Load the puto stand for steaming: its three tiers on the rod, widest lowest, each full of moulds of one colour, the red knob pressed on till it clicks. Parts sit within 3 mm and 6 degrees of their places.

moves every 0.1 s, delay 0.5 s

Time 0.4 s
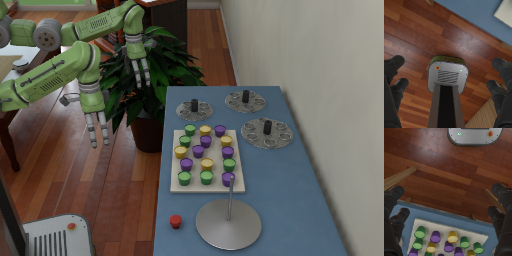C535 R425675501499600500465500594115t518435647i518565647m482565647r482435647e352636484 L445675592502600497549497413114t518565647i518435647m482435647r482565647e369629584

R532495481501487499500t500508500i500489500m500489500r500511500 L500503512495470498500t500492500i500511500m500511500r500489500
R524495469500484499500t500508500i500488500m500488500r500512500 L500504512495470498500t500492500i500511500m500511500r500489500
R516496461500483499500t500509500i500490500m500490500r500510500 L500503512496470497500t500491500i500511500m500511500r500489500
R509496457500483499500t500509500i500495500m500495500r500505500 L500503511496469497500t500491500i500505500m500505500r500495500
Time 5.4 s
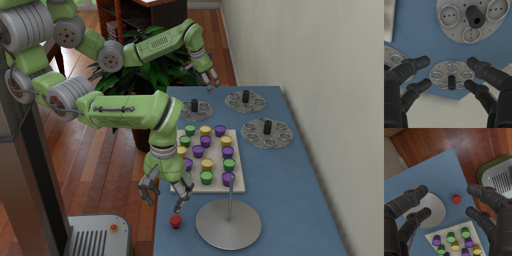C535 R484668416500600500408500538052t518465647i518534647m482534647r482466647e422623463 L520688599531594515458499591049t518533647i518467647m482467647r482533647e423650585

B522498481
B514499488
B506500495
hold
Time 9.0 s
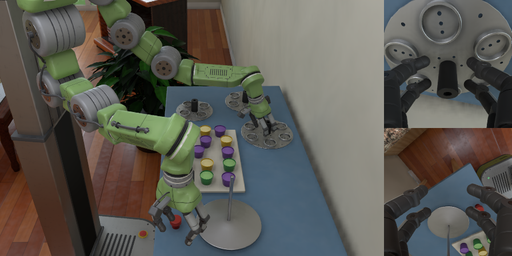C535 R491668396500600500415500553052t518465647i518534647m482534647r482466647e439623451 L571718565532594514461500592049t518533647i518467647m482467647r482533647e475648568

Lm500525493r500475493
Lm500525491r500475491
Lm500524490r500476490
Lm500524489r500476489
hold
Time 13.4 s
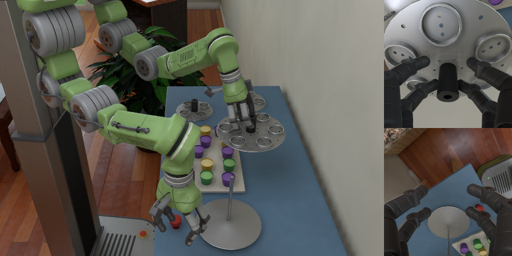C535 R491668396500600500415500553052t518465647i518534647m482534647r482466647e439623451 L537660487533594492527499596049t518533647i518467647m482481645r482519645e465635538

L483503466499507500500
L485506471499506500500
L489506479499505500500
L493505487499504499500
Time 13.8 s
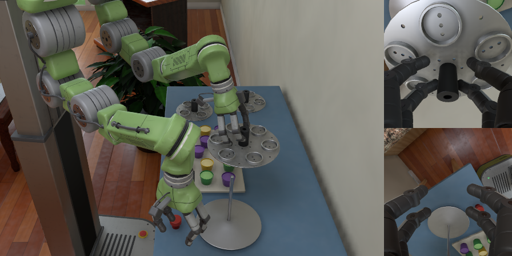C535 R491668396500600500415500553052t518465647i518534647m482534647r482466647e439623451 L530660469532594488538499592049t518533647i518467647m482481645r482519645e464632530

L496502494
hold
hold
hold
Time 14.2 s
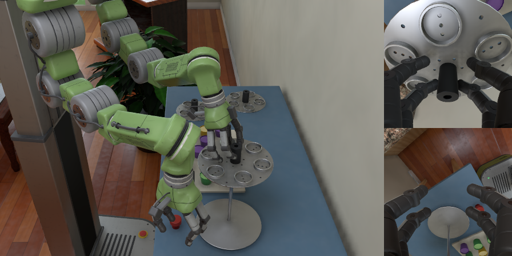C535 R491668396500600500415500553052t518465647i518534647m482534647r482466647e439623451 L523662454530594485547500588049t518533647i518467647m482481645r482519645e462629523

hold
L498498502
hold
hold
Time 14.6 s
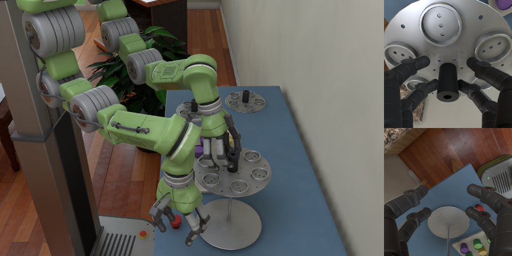C535 R491668396500600500415500553052t518465647i518534647m482534647r482466647e439623451 L522664451530594483550500587049t518533647i518467647m482481645r482519645e462629523

L499498502
hold
hold
L499506501
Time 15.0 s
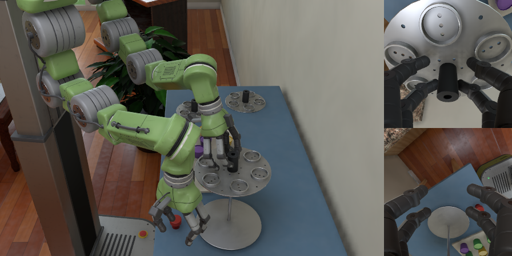C535 R491668396500600500415500553052t518465647i518534647m482534647r482466647e439623451 L522664452530594483550500587049t518533647i518467647m482481645r482519645e462630523

L499513501
L499514502
L499512502
L499514501
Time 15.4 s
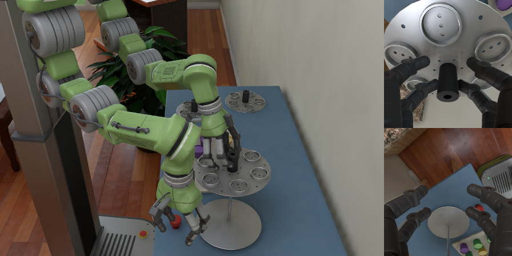C535 R491668396500600500415500553052t518465647i518534647m482534647r482466647e439623451 L522664452530594483550500587049t518533647i518467647m482481645r482519645e462630523

L499518501
L499522501
L499526502
L499529502
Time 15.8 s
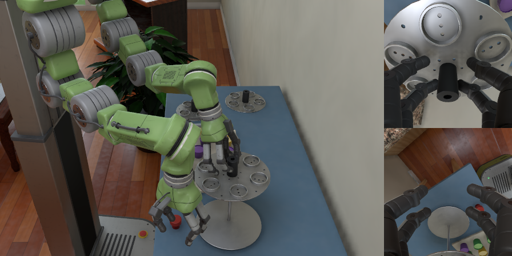C535 R491668396500600500415500553052t518465647i518534647m482534647r482466647e439623451 L522670452530594483550500587049t518533647i518467647m482481645r482519645e461632524

L499531502
L499531502
L498531502
L498532502
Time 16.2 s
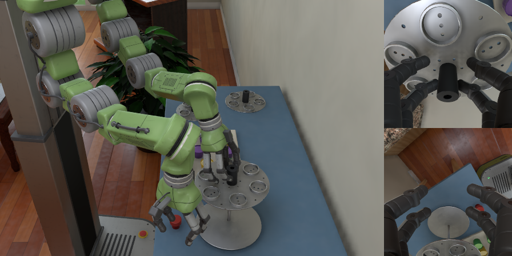C535 R491668396500600500415500553052t518465647i518534647m482534647r482466647e439623451 L522677451530594483550500587049t518533647i518467647m482481645r482519645e461635525

L499532502
L499531502
L498530502
L498524502
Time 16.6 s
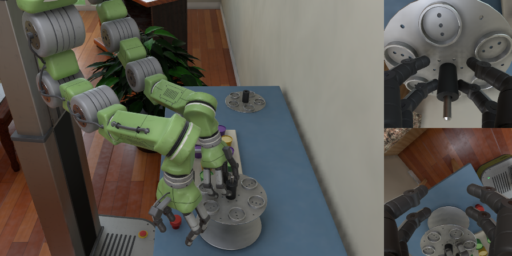C535 R491668396500600500415500553052t518465647i518534647m482534647r482466647e439623451 L523693452530594483549500587049t518533647i518467647m482481645r482519645e460639526

L499516502
L499507502
hold
hold
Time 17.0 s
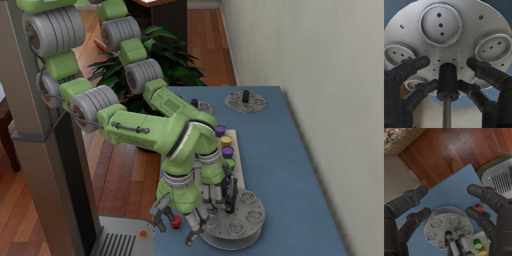C535 R491668396500600500415500553052t518465647i518534647m482534647r482466647e439623451 L523708452530594483549500587049t518533647i518467647m482481645r482519645e460640525

Rt500505500i500495500m500495500r500505500 L498500501m500513495r500488495
Rt500512497i500483496m500483496r500517496 Lm500501500r500499500
Rt500502500i500498500m500498500r500502500 Lt500501500i500499500m500499500r500501500
Rt500507498i500491498m500491498r500509498 L499499502t500502500i500498500m500498500r500501500
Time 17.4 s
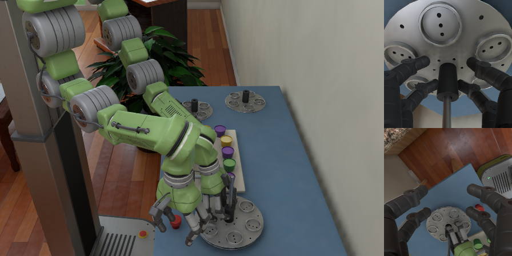C535 R491668396500600500415500553052t518465647i518534647m482534647r482466647e439623451 L523714452530594483550500587049t518533647i518467647m482481645r482519645e461640525

Rt500497502i500505502m500505502r500495502 Lt500503500i500497500m500498500r500501500
Rt500499501 Lt500504500i500496500m500497500r500502500
Rr500495501 Lm500496500r500503500
Lt500503500i500499500m500497500
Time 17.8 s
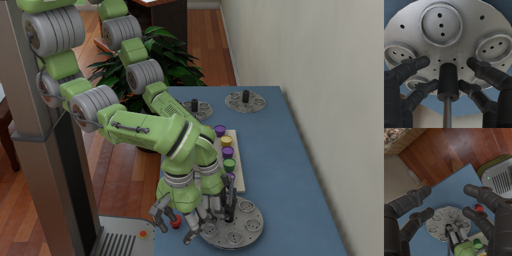C535 R491668396500600500415500553034t518473645i518524645m482524645r482476645e439623451 L523714451530594483550500587049t518533647i518467647m482480646r482521646e461640525

Lt500503500i500501500
Lt500504500
hold
Li500501500
Lt500504501
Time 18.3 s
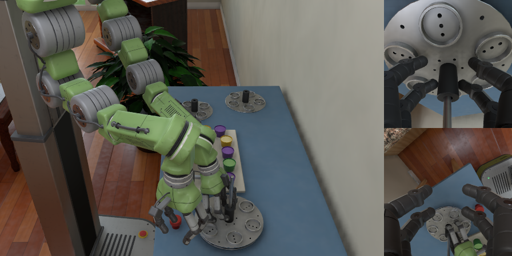C535 R491668396500600500415500553041t518471647i518528647m482528647r482472647e439623451 L523714451530594483550500587056t518535647i518464647m482476646r482524646e461640525

hold
Lt500504501
hold
L495497504t501504500
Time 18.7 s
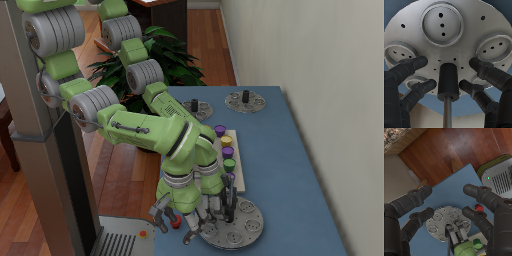C535 R491668396500600500415500553041t518471647i518529647m482529647r482471646e439623451 L523714451530594483550500587056t518536646i518464647m482475646r482525646e461640525

L487491509
L479480515500498500500t501504500
L475467518500496500500t500497500m500493501r500507501
L481468527500494500500t500495500m500491501r500509501
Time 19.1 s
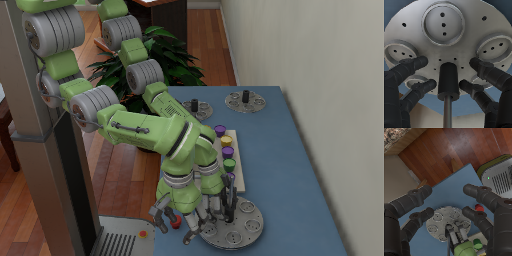C535 R491668396500600500415500553041t518471647i518529647m482529647r482471646e439623451 L523714451530594483550500587056t518537647i518465647m482475646r482525646e461640525

L495480540500492500500m500491501
L507492550501492500500t500497500r500505500
L512497553501492500500
L514499554500492500500
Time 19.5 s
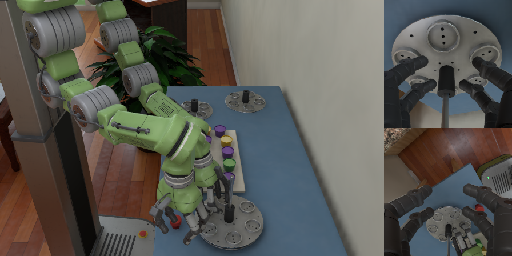C535 R491668396500600500415500553041t518471647i518529647m482529647r482471646e439623451 L515706457531594484547500588059t519540647i518465647m482475646r482526646e454647532

L514500554500492500500
R499499507500499500500 L514500554501492500500
R500499517500498500500e498506508 L514500554501491500500
R503499531500497500500e496513515 L513500554501491500500e493504522
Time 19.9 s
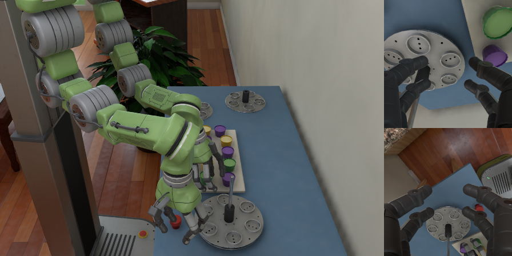C535 R491668396500600500415500553041t518471647i518529647m482529647r482471646e439623451 L516701476532594487537500593054t519535647i518465647m482466647r482534647e449653545

R505499544500495500500e494517521 L513501554501492500500e493501520
R506499551500494500500e491513523 L514501554500492500500
R506500552500494500500e490509523 L514501554500492500500
R507500552500494500500e490508520 L514500553501492499500
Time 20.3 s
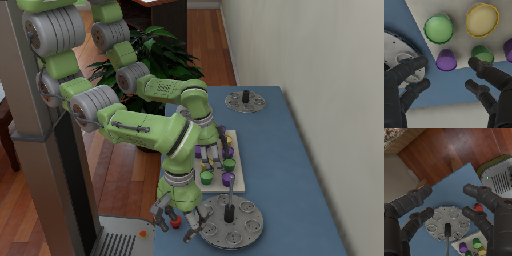C535 R492668399500600500415500552041t518471647i518529647m482529647r482471646e439624453 L522701500533594491525500597054t519535647i518465647m482466647r482534647e446658557

R507502552501494500500e493508518 L514500553501492499500e498502506
R510505551501494500500 L513500553501492500500e498498511
R513509549501494501500 L513500552501492500500
R516515547501494501500 L513501553501492500500
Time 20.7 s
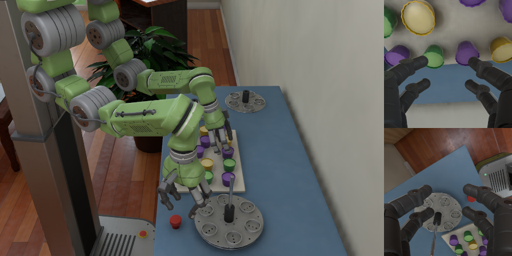C535 R494668420500600499411501545041t518471647i518529647m482529647r482471646e435630463 L528702523533594495514501599054t519535647i518465647m482466647r482534647e443659566

R519521544501494500500e504511508 L514501553501492499500
R522524540501494499500e509512507 L514500553500492499500e503500504
R524527536501494499500e514515506 L513500553500492500500e503498504
R525529534501495499500 L513500553501492500500
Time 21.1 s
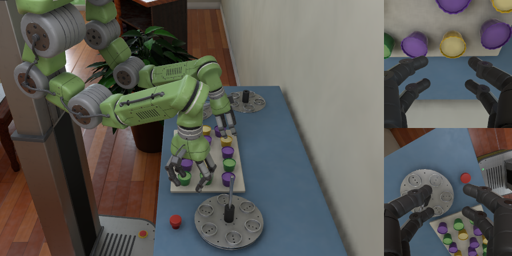C535 R499670442500600499407500537041t518471647i518529647m482529647r482471646e432633470 L534702547534594499502500600054t519535647i518465647m482466647r482534647e441659570

R525530532500495499500 L514500552501492500500
R526530532500494499500 L513500552501492500500
R526530532501494499500 L513500552501492500500
R525529534501494499500 L513500552501492500500
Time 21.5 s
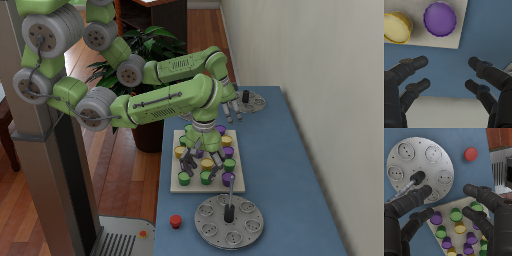C535 R507679458500600499404500529041t518471647i518529647m482529647r482471646e434637473 L540702567534594502491501600054t519535647i518465647m482466647r482534647e443659573

R523526535500494499500 L513500552501492499500
R520520531500495499500 L513500552500492499500
R514513525501496499500 L513499551500492500500
R507506516 L510499544501493500500
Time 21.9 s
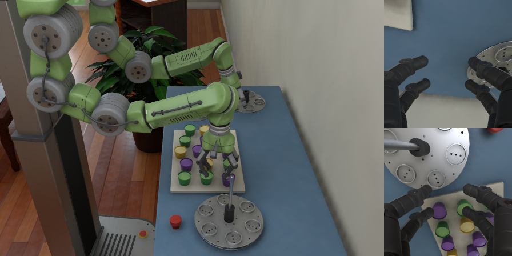C535 R520695474499600499402499519041t518471647i518529647m482529647r482471646e444645477 L547703593533594507478500598054t519535647i518465647m482466647r482534647e451657579

R502502506 L507499533501495499500
L504499519501497500500
L501498507
L499498500
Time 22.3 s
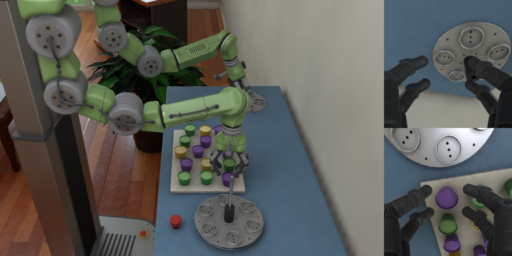C535 R529704488499600499401499512041t518471647i518529647m482529647r482471646e453646481 L553704617532594510467501594054t519535647i518465647m482466647r482534647e460654586

hold
hold
hold
hold
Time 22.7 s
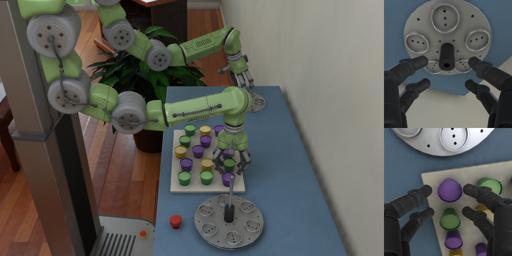C535 R530704490500600500401500511041t518471647i518529647m482529647r482471646e453646482 L556704627531594513462500593054t519535647i518465647m482466647r482534647e464651591

R499499498 L499499498
L499499497
hold
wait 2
R498507501
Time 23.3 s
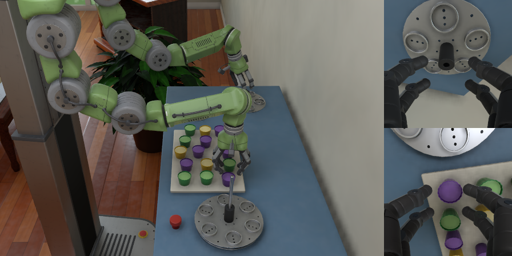C535 R530705490500600500401500511041t518471647i518529647m482529647r482471646e453646481 L556704627531594513462500593054t519535647i518465647m482466647r482534647e464651590

R497515502
R497518502
R498519501
R498517501
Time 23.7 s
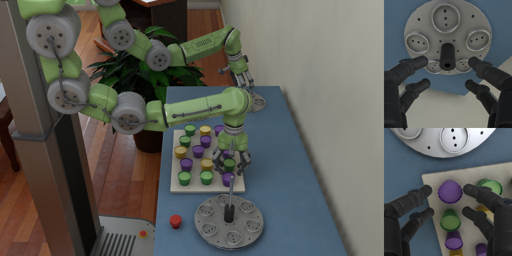C535 R530704489500600500401500511041t518471647i518529647m482529647r482471646e453646481 L556704626531594513462500593054t519535647i518465647m482466647r482534647e464652590

R499514500
R499508499
hold
hold
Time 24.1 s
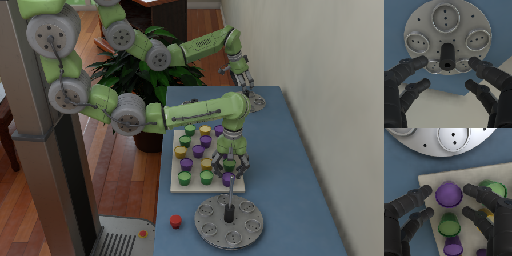C535 R529711490500600500401500511041t518471647i518529647m482529647r482471646e452648482 L556704626531594513462500593054t519535647i518465647m482466647r482534647e464651590

hold
Rt500506500i500494500m500494500r500505500
hold
Rt500506500
